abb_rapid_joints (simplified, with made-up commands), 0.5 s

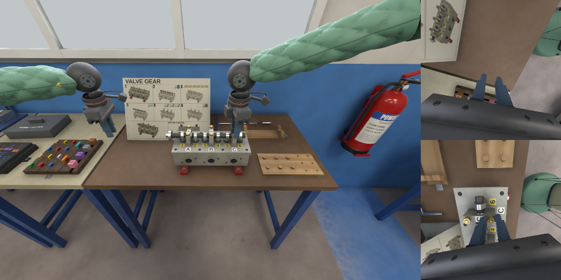R joints -52 147 53 120 111 -64 150, 640 -92 162, 0 0 -100, -98 -21 0, 21. L joints 117 68 -115 118 -82 85 -37, 657 389 152, 0 -1 -100, -100 -9 0, 21. Torso joints 563. Base. Head 0 39. Camera 147 3 532, 77 0 -64, 0 -100 0
T_ROB_R: MoveAbsJ [-52.4,146.5,53.2,120.3,111.4,-64.0,149.8], v10, fine, tool0;
T_ROB_R: g_MoveTo 21.0;
T_ROB_L: MoveAbsJ [116.7,68.0,-115.4,118.3,-81.7,84.8,-36.9], v10, fine, tool0;
T_ROB_L: g_MoveTo 20.6;
Set_torso [562.7];
Set_base [0.0,0.0,0.0];
Set_head [0.0,39.0];

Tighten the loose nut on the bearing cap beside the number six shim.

T_ROB_R: MoveAbsJ [-55.1,144.9,56.5,120.4,109.2,-66.7,123.1], v30, fine, tool0;
T_ROB_R: g_MoveTo 20.5;
T_ROB_L: MoveAbsJ [116.8,68.0,-115.3,118.3,-81.7,84.8,-36.9], v10, fine, tool0;
